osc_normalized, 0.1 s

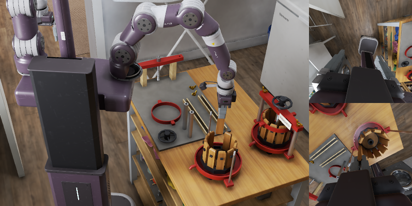R 34 -585 249, 0 -1 -100, -100 -4 0, 11. L 346 225 386, 0 0 -100, 0 -100 0, 94. Base. Camera -1302 -405 1408, 77 6 -64, 8 -100 1

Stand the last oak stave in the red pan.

[-0.002, -0.001, -0.020, 0.002, -0.003, -0.004, 1.00, 0.000, 0.000, 0.000, 0.000, 0.000, 0.000, -1.00, 0.000, 0.000, 0.000]
